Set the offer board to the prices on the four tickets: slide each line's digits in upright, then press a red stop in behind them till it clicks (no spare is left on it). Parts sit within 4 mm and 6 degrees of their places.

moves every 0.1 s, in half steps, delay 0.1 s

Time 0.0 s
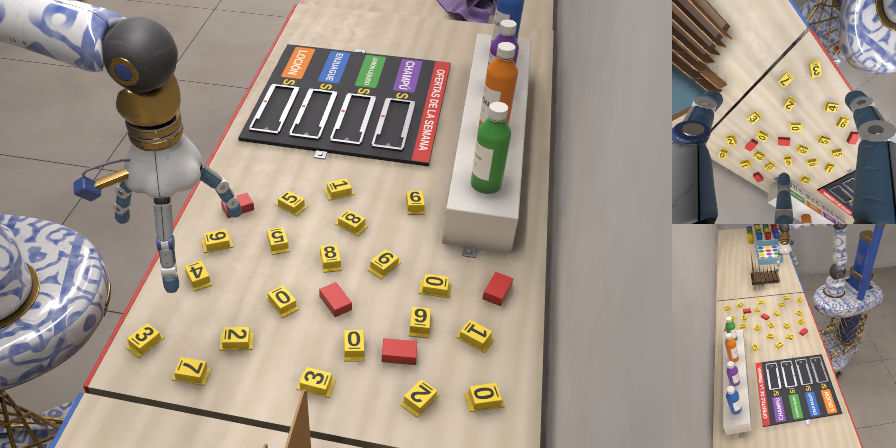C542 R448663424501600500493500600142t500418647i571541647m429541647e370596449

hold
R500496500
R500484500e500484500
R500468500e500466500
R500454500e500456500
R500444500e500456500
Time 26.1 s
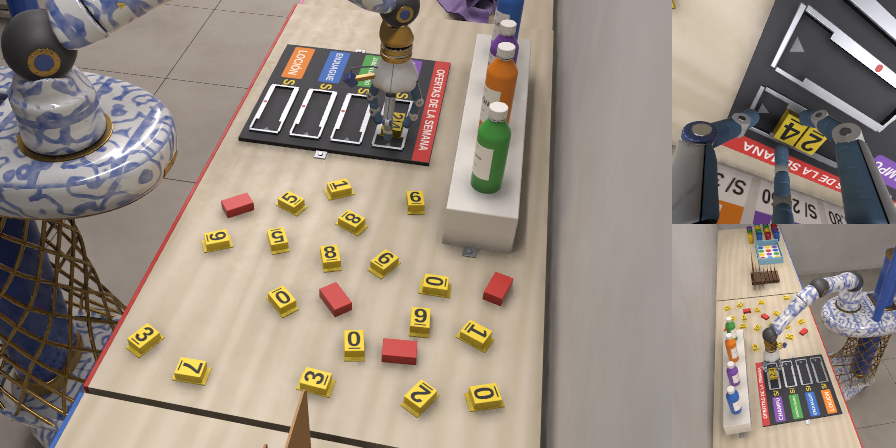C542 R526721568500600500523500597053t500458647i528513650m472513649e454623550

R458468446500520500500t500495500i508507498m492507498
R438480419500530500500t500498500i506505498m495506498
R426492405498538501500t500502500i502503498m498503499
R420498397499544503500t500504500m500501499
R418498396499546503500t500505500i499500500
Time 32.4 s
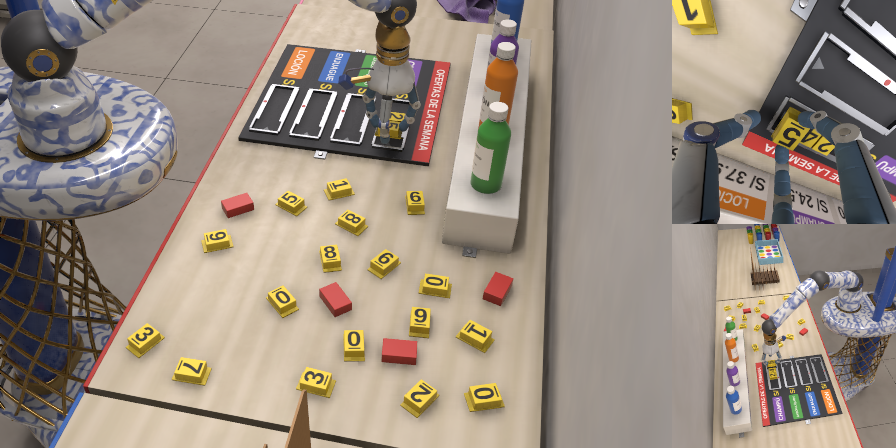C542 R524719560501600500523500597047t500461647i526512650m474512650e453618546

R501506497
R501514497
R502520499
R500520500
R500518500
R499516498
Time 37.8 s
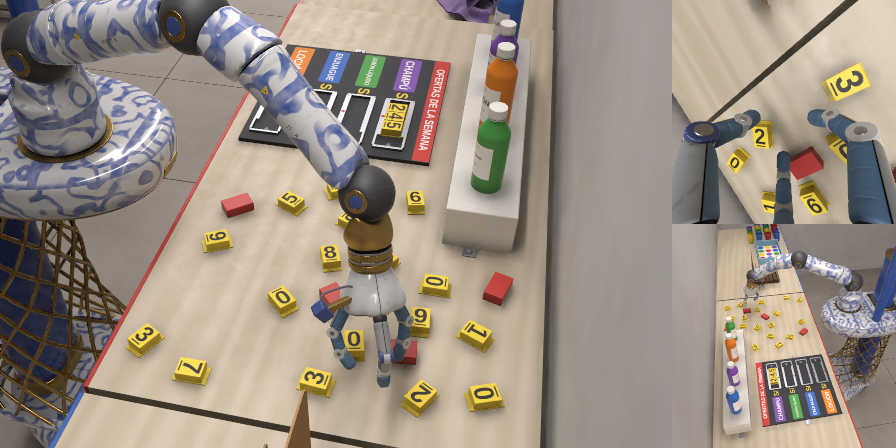C542 R512719415508592462482539590062t500461647i534519647m466519647e451623484

hold
hold
hold
B502500500
B507501500
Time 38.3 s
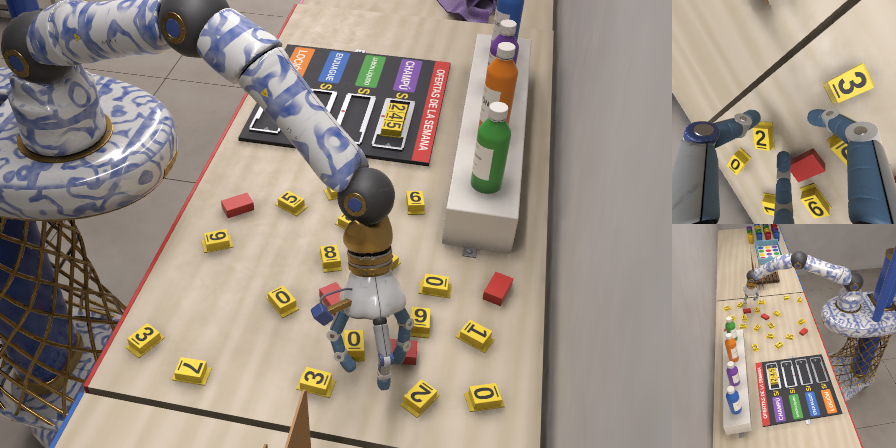C542 R512719415508592461482539590062t500461647i534519647m466519647e451623484

B515501500
B523502500
B529503500
B534504500
B538504500
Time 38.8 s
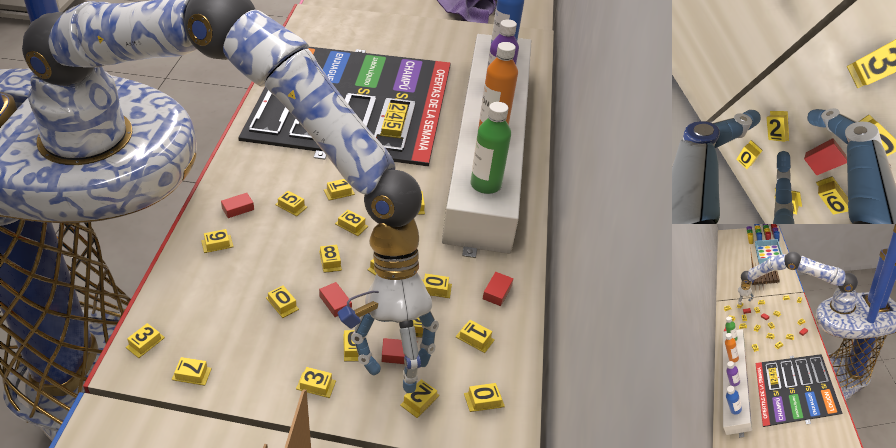C542 R525719414508592461482539590062t500461647i534519647m466519647e463623482

B540504500
B539503500
B537503500
B534503500
B529503500
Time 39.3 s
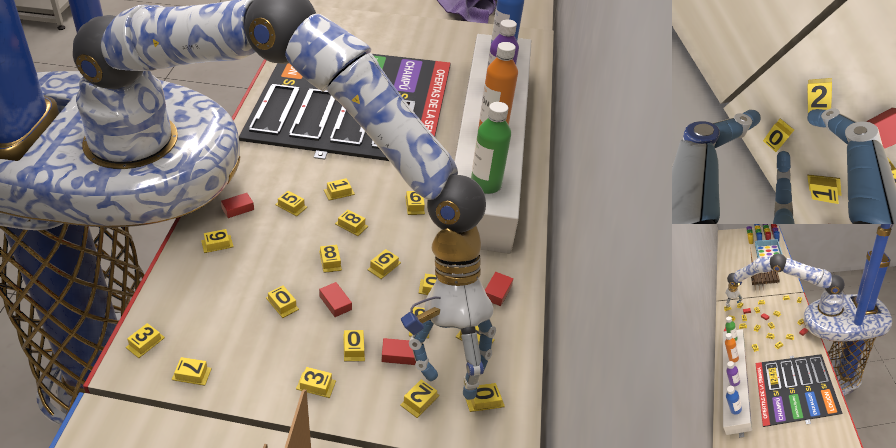C542 R545719411508592462482539590062t500461647i534519647m466519647e483623480

B523502500
B515502500
B507501500
hold
hold
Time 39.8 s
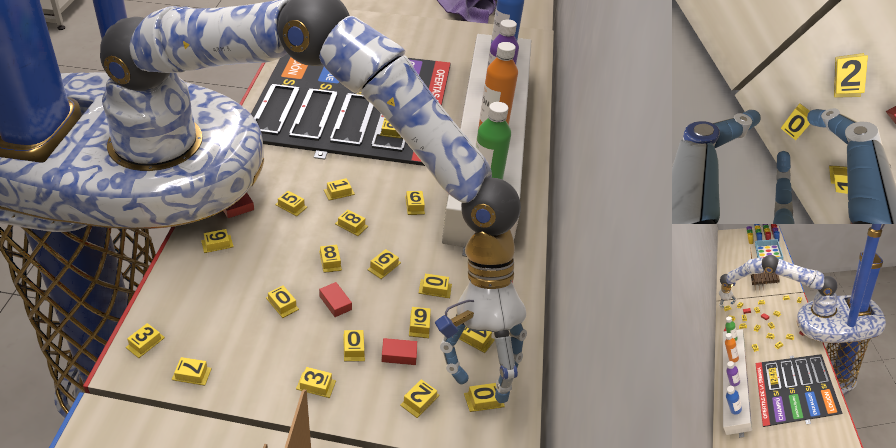C542 R552719410508592462482539590062t500461647i534519647m466519647e490623479

hold
hold
hold
R505514491500504500500
R508528484500508500500
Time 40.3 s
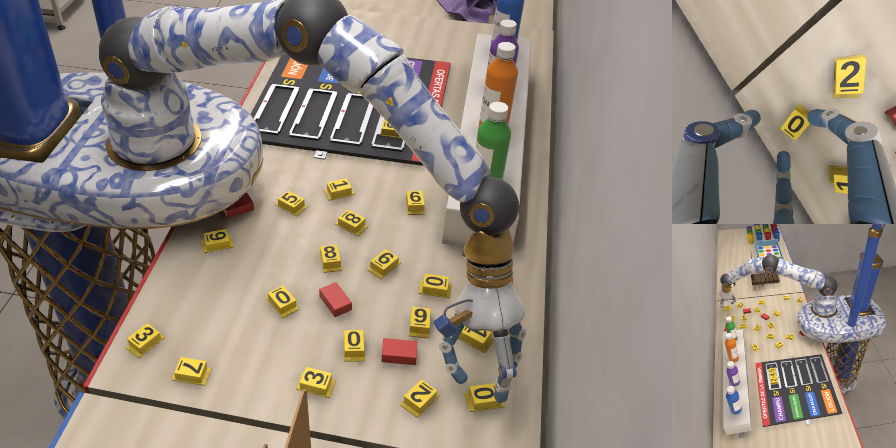C542 R552720410507592461483539590062t500461647i534519647m466519647e490625478

R507536486
R502534495
R500524500
R500514500500502500500
hold
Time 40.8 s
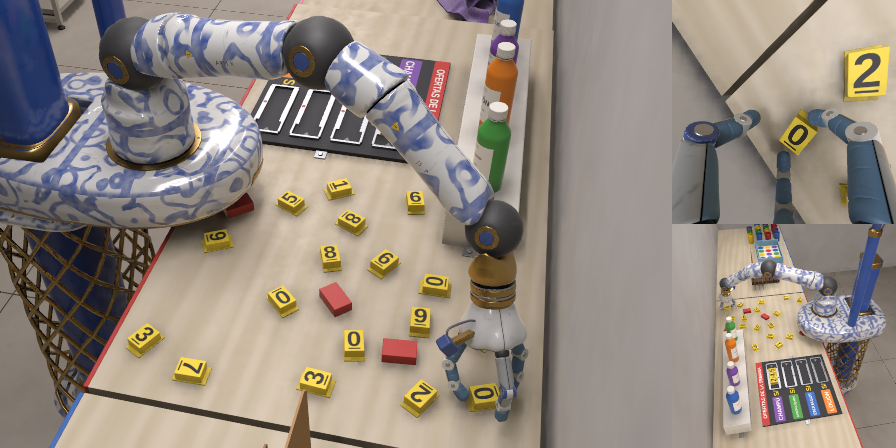C542 R553727408506592461486539591062t500461647i534519647m466519647e492632477

hold
hold
Ri491495501m509495501
hold
Ri491495501m509495501
Ri490494499m511494499
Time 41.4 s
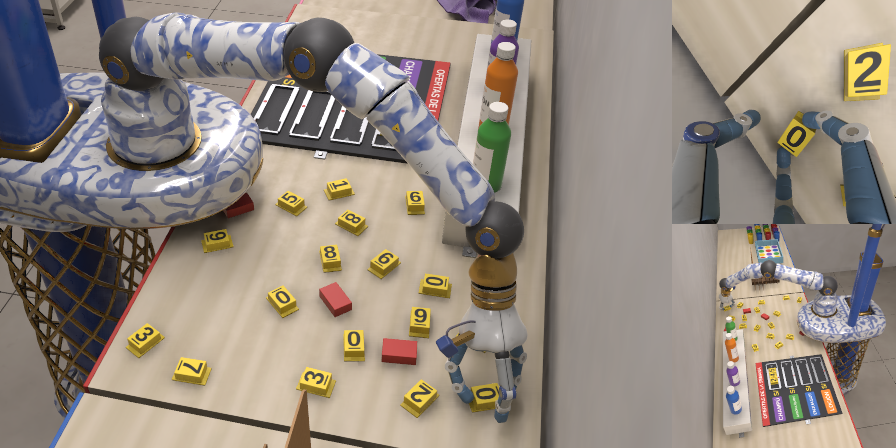C542 R553727408506592461486539591051t500461647i527515648m473515648e492632477

Ri489494498m512494498
Ri488495498
Ri488497498m511498498
Ri488499498m511500498
Ri489499497m511500497
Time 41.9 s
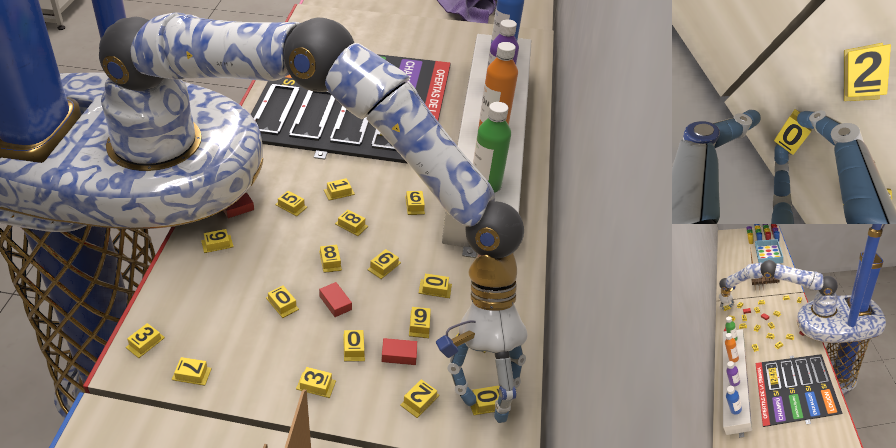C542 R553727408506592461486539591047t500461647i525511650m474511650e492632477

hold
hold
R498482505500502500500
R495464513500506500500
R486448538500522500500
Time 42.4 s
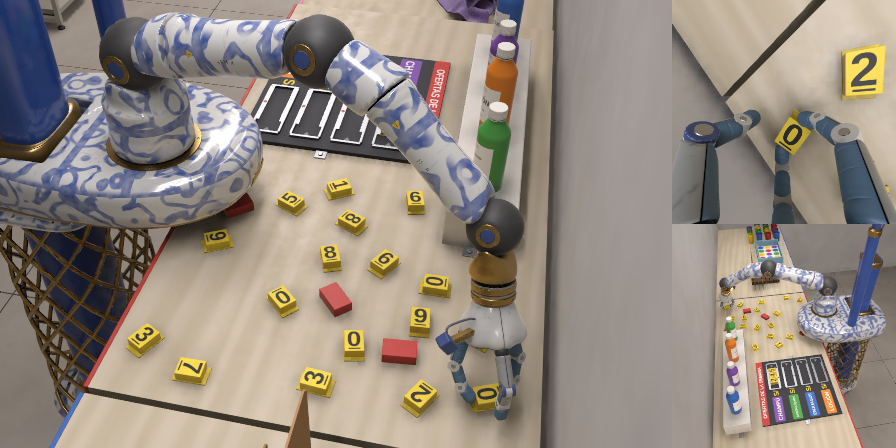C542 R552724409505592461488539591048t500461647i525512649m474512649e492629478

R474448569500540500500
R463460600498562501500
R456476618499580503500
R454490625501588502500
R455496627501590502500
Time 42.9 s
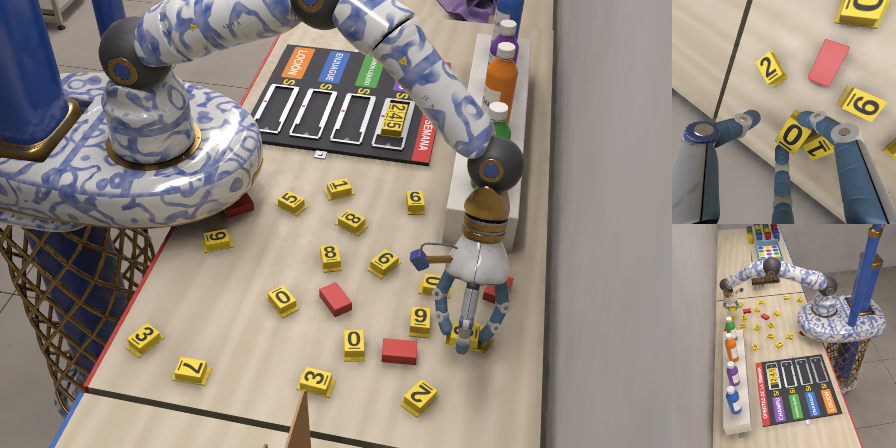C542 R542715434485592464539539584048t500461647i525512649m474512649e494617498

R454498629499590503500e513498573
R456500629500590504500e506498567
R459500630501590502500e501494556
R460500629503590501500
R463498630501590502500
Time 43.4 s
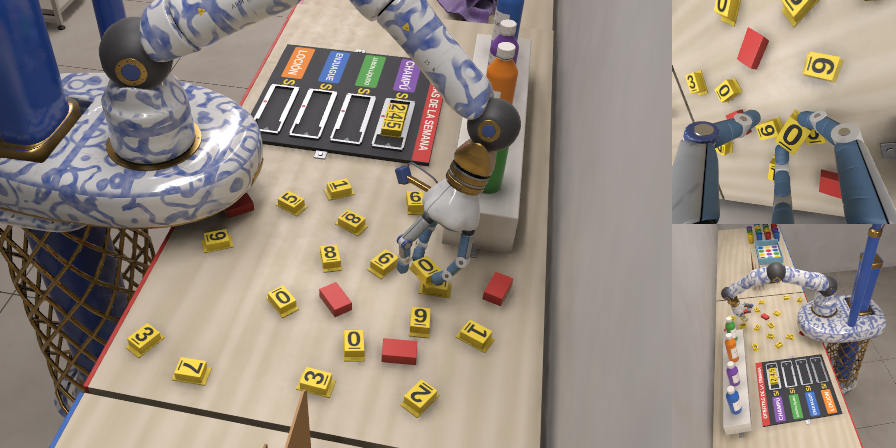C542 R530715468464592486587538530048t500461647i525512649m474512649e495614514

R466500631501590502500
R471500633503590501500
R473500634503590501500
R478498635503588501500e476470547
R482498635501588502500e471468551
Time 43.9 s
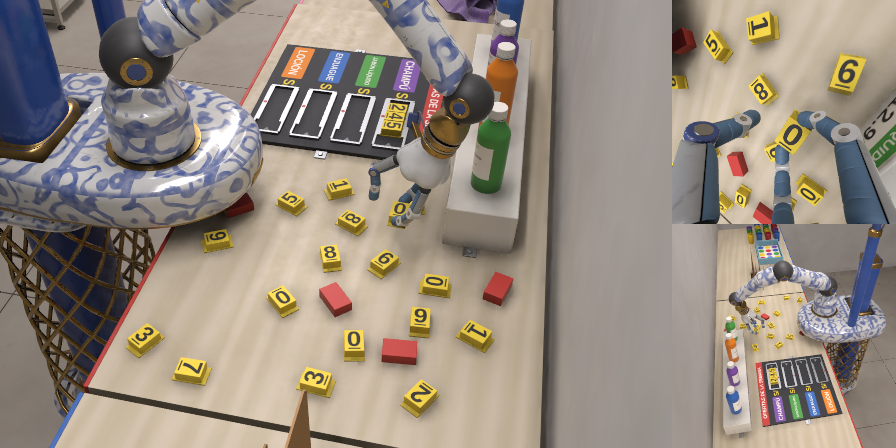C542 R522715503465592516583538459048t500461647i525512649m474512649e490607526

R489500635501590502500e466466549
R493500635503590501500e461466547
R500500636502590499500e456466551
R507500636500588500500
R511500632500584500500
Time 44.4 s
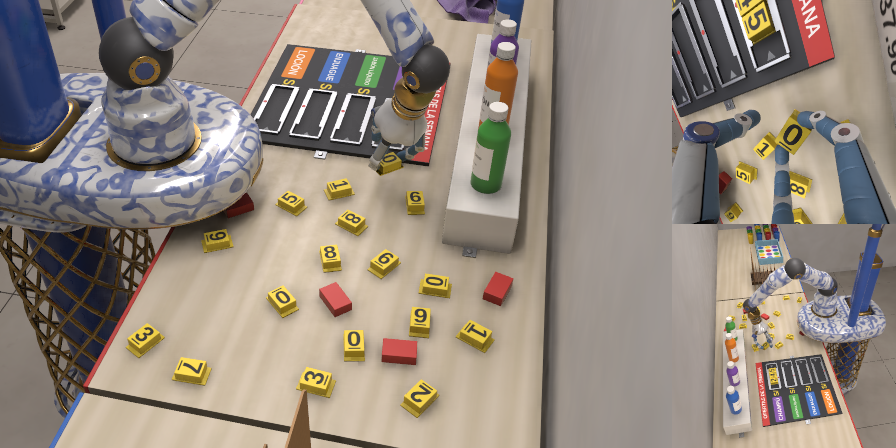C542 R522716539487592537529539412048t500461647i525512649m474512649e479598539

R516500621502578499500
R515500600502566499500
R514504576500552500500
R512510549499534498500
R506516526499518498500e496508521
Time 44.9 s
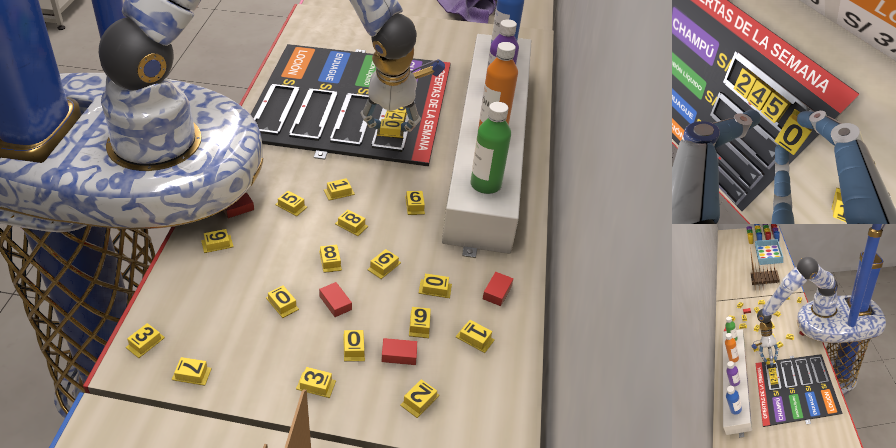C542 R526717563508592538480539410048t500461647i525512649m474512649e471596549

R504512509502508499500
R502506504
R500504500
hold
hold
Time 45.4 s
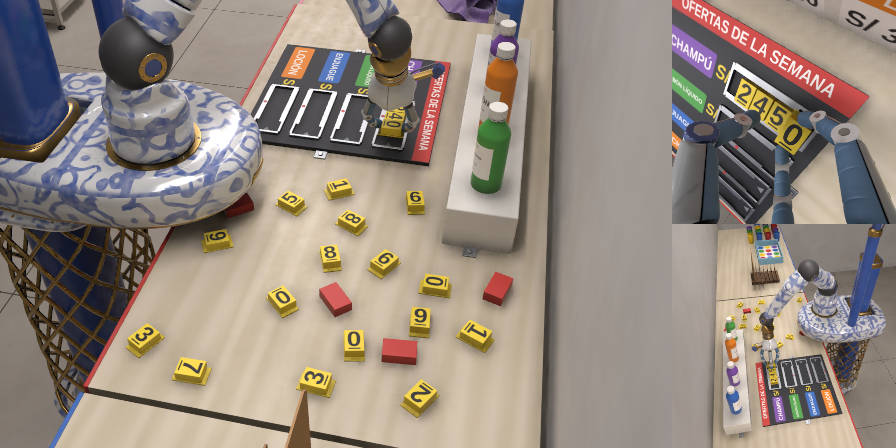C542 R526719564509592538477540411048t500461647i525512649m474512649e472597551

hold
R497506499
R495514498500502500500
R497520497
R499520498
R500518500
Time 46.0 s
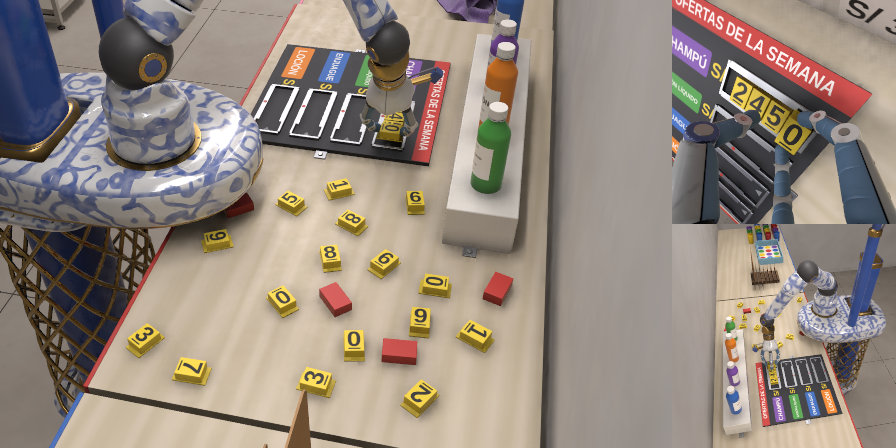C542 R526722564510592538476540411048t500461647i525512649m474512649e473599551

R499516498
R499512498
R500512500
hold
hold
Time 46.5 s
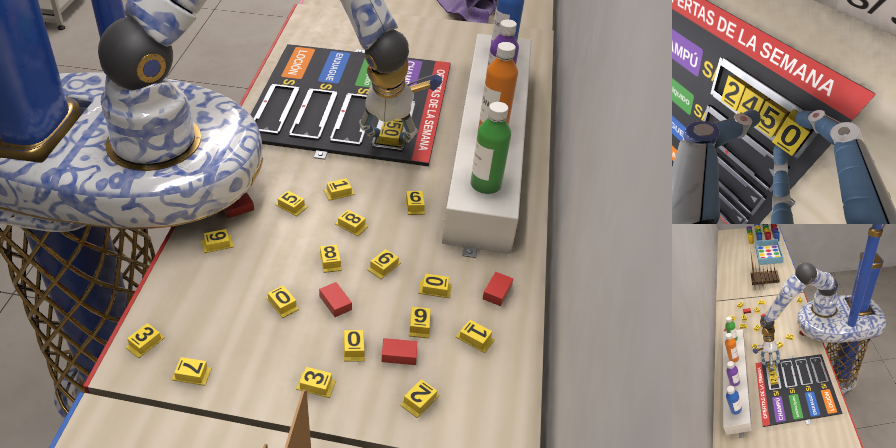C542 R526725563510592538476540411046t500461647i525509648m474510648e475600551

hold
Ri495501499m506501499
R501504502i499500500m500500501
Rt500499500i501501500m499501500
Rt500498500i501502500m499502500
Rt500497500i502502500m498502500
Rt500496500i503503500m498503500
R501500502t500494500i509508499m492509499
R498498501t500496500i512512499m489511499
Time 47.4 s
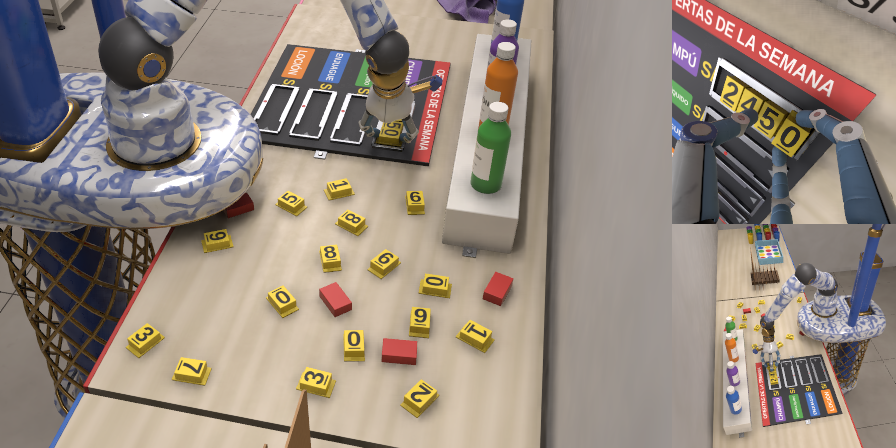C542 R526725564510592538476539411054t500457647i528511647m470511648e475600551

R498496501t500499500i509510499m493510499
Rt500503500i503505500m499505499
Rt500504500i498501500m502501500
Rt500505500m502499500
Rt500504500i496498500m504497500
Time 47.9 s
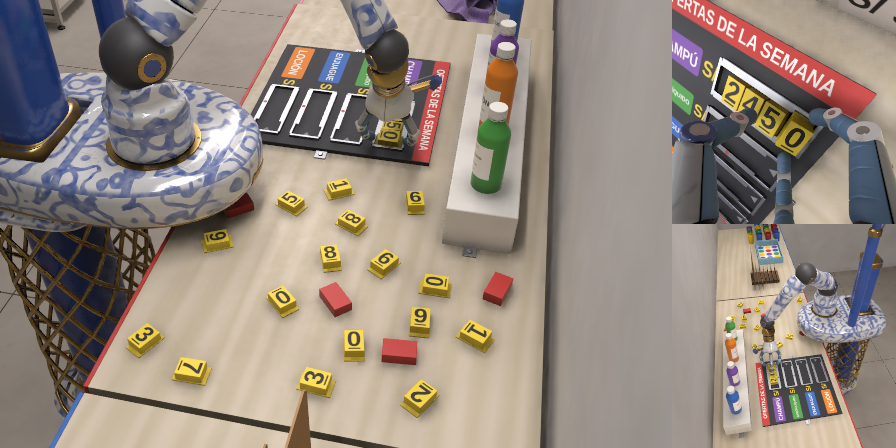C542 R526724564510592538477539411065t500459647i534520647m465520647e475600551

Ri492495502m508495502
Ri492495501m508496501
Ri491495501m509495501
Ri490494499m511494499
Ri489494499m511494499
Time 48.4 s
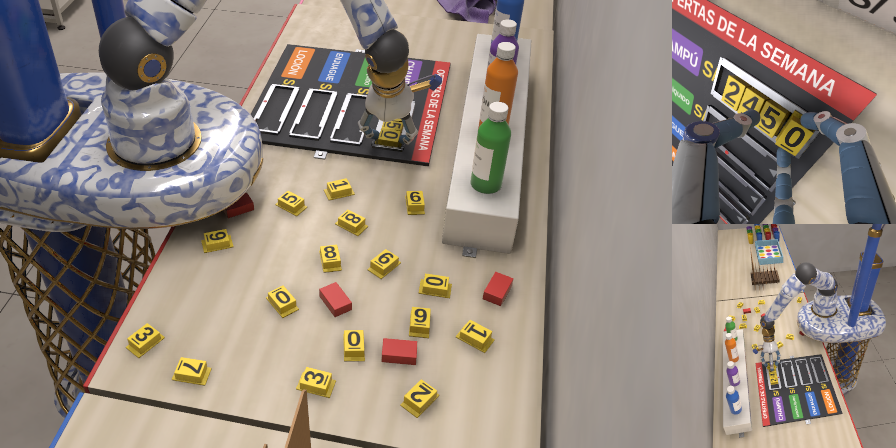C542 R525724564510592538477539411050t500461647i526515649m473514649e475600551

Ri488493497m512495497
Ri489495497
hold
Ri489497497m512498497
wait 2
R503500507
R505500517
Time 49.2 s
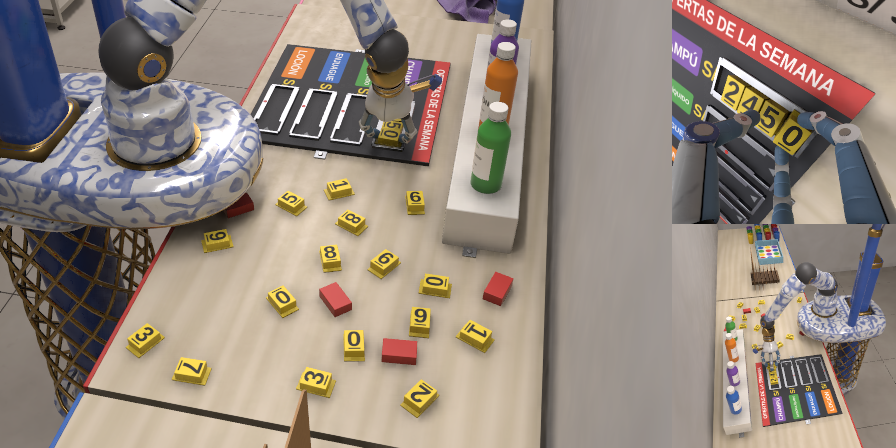C542 R525724563510592538476539411048t500461647i525512649m473512649e474600551

R508502529
R509502537
R509504537500500500500
R507502527
R504502516
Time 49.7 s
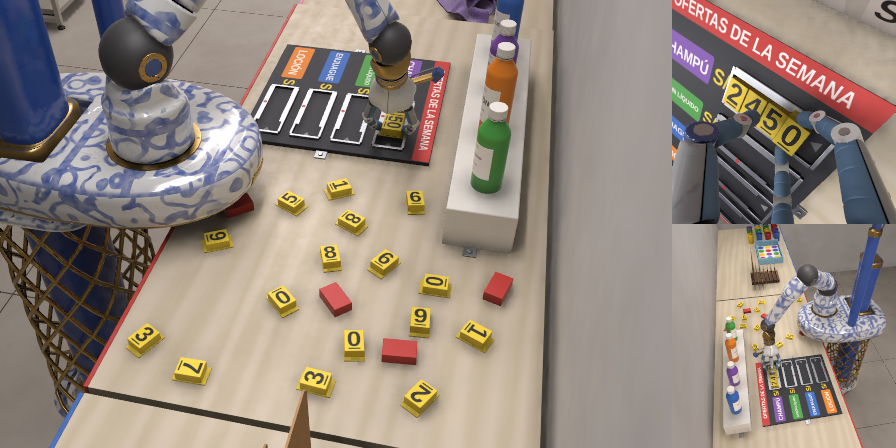C542 R527724571510592538477539411047t500461647i525511649m474511649e473601554

R502502510
hold
R500504506
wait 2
Ri494498499m506498499
R500502504i499500500m500499500
Rt500499500i501500500m499500500
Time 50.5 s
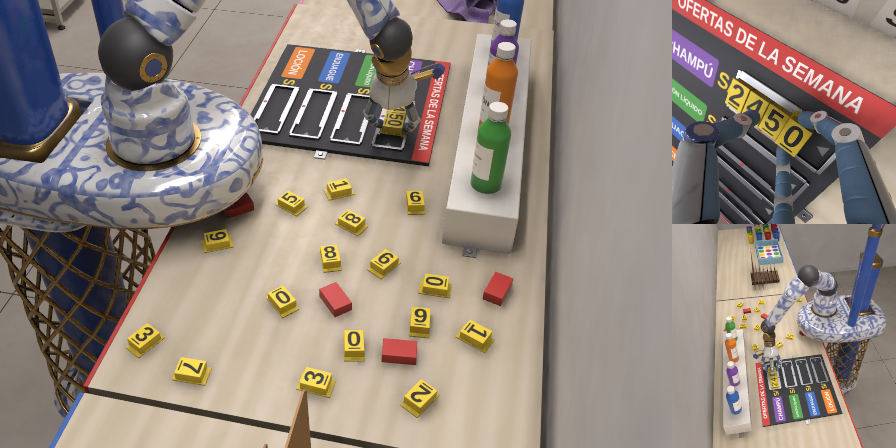C542 R528724572510592538477539411049t500461647i526512649m474514649e473601555

R502498504t500498500i501501500m499501500
R500482500t500497500i502501500m498501500e489492505
R499468492500498500500t500496500m498502500
R496460465498492501500t500492500i508506498m491506498
R494462433494484500500t500489500i513509498m487508498
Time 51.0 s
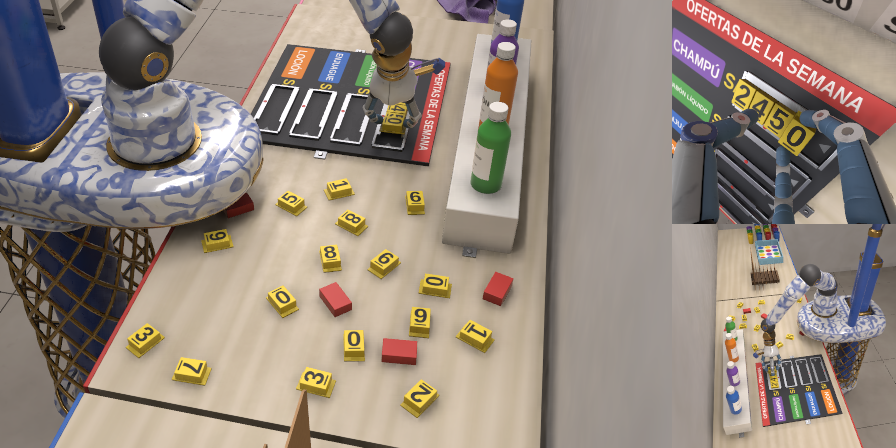C542 R527719572509592538478539411055t500457647i528514649m471515649e471598554

R488476403492476501500t500492500i511508498m490507498
R479492386490468502500t500498500i506505499
R473498377490464502500t500502500m499501499e519496462
R468500377490464502500t500504499i500501499
R467500377487464501500t500504500
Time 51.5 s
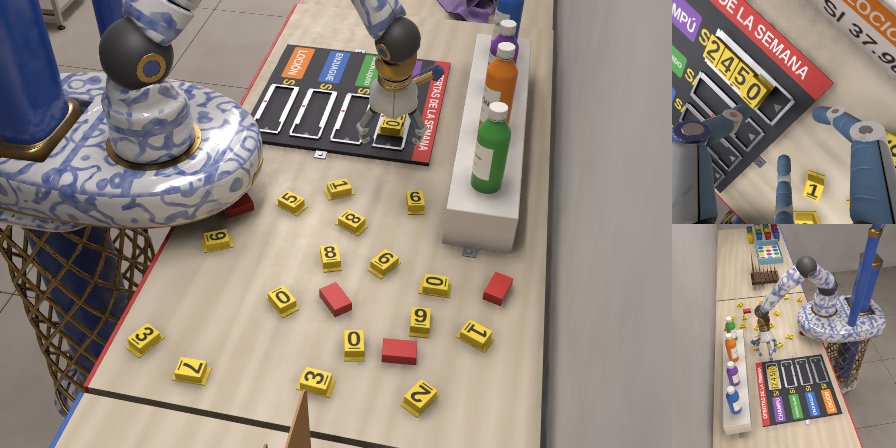C542 R523715544500595532501532405078t500450647i540522647m461523647e473594543

R470500376487464501500t500504500
R474500374488464498500
R480502374488464498500e520506459
R491500374488464496500e525512461
R504500375488464496500e528518458
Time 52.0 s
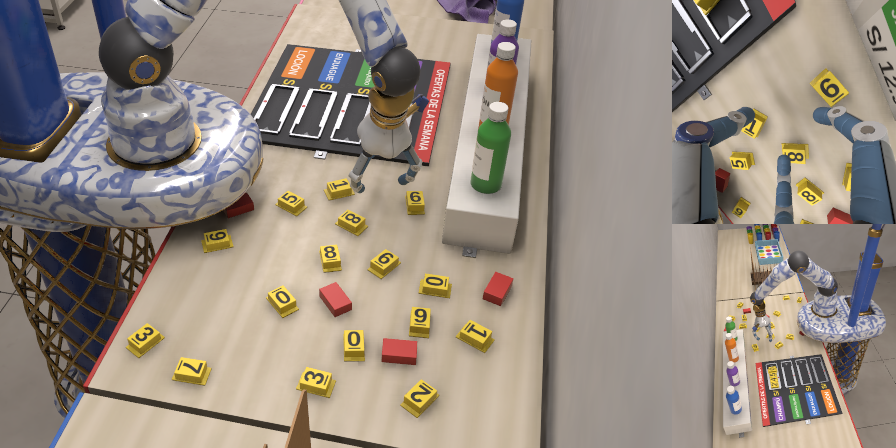C542 R516715511493598521532522408075t500454647i539523646m461522647e478595531

R525500377488464496500
R545502384490464496500
R567502396489466494500
R586500410491466493500
R601500426490466491500
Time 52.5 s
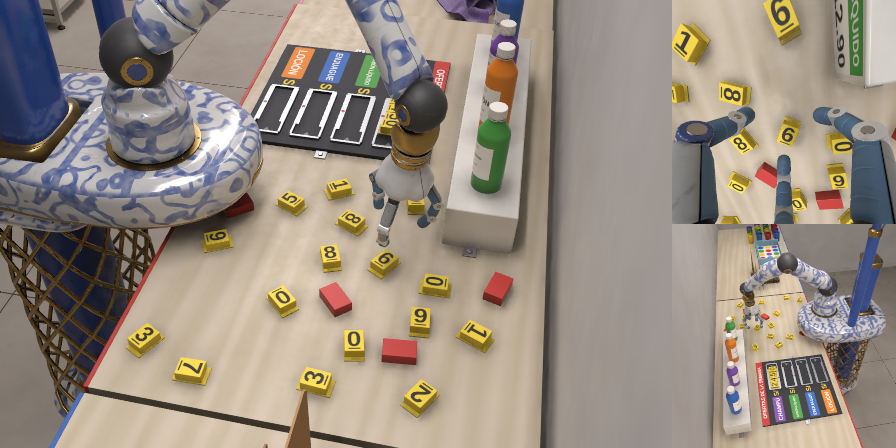C542 R527715481492599510561512421075t500455647i539523646m461522647e488604519

R611502439492464490500
R611508454492466490500e539566469
R604514463494468490500e536570472
R582520479494474492500e525558477
R556520488497484493500e516542480
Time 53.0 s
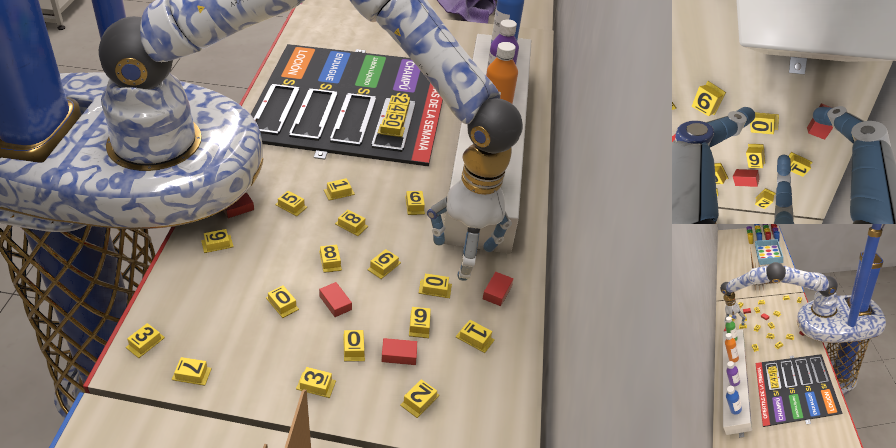C542 R554717467497600502582504443075t500455647i539523646m461522647e498621509

R531516496498492494500
R515508500
hold
hold
R500500500
